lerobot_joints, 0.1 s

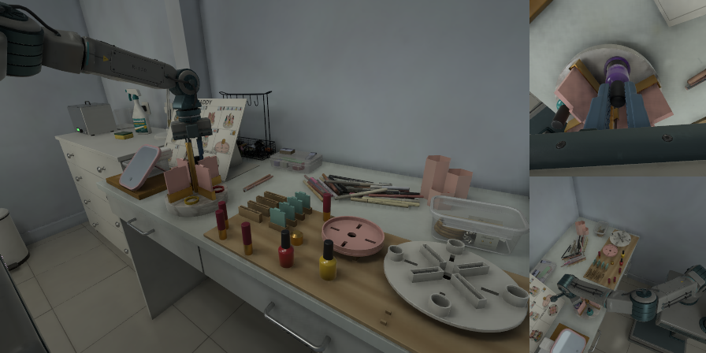R joints -55 71 -62 71 61 72 117, 637 274 112, 0 -1 -100, 84 -55 1, 15. Torso joints 513. Base. Camera 177 -368 349, 72 59 -37, 61 -79 -7
{"j1.pos": -55.1, "j2.pos": 71.3, "j3.pos": -62.2, "j4.pos": 70.7, "j5.pos": 61.2, "j6.pos": 71.8, "j7.pos": 117.1, "grip.pos": 14, "t1.pos": 512.8, "forward.pos": 0.0, "left.pos": 0.0, "turn_left.pos": 0.0}

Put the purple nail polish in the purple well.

{"j1.pos": -55.2, "j2.pos": 71.2, "j3.pos": -62.1, "j4.pos": 71.0, "j5.pos": 61.2, "j6.pos": 71.6, "j7.pos": 116.8, "grip.pos": 0, "t1.pos": 512.8, "forward.pos": -0.1, "left.pos": 0.0, "turn_left.pos": 0.0}
